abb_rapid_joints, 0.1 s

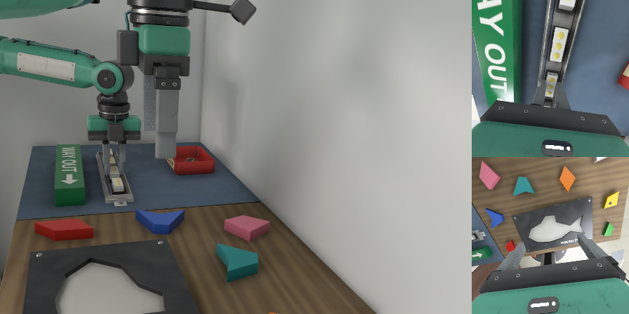R joints 54 35 -67 109 -117 99 -114, 519 -138 243, 0 0 -100, 0 -100 0, 110. L joints 13 40 -31 93 41 -85 118, 494 354 33, -1 0 -100, 100 4 -1, 19. Torso joints 833. Base. Camera 444 -649 374, 31 91 -29, 95 -30 7
T_ROB_R: MoveAbsJ [54.2,34.9,-67.0,108.7,-117.3,99.3,-114.4], vmax, fine, tool0;
T_ROB_R: g_MoveTo 110.0;
T_ROB_L: MoveAbsJ [12.9,40.1,-31.0,92.9,41.0,-84.8,117.7], vmax, fine, tool0;
T_ROB_L: g_MoveTo 18.6;
Set_torso [832.6];
Set_base [0.0,0.0,0.0];

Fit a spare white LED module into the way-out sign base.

T_ROB_R: MoveAbsJ [54.4,34.6,-67.0,108.2,-117.2,99.4,-114.6], vmax, fine, tool0;
T_ROB_L: MoveAbsJ [12.6,39.4,-31.5,90.9,40.5,-83.2,116.9], vmax, fine, tool0;
T_ROB_L: g_MoveTo 0.0;
Set_torso [831.6];
Set_base [-0.1,0.1,0.0];
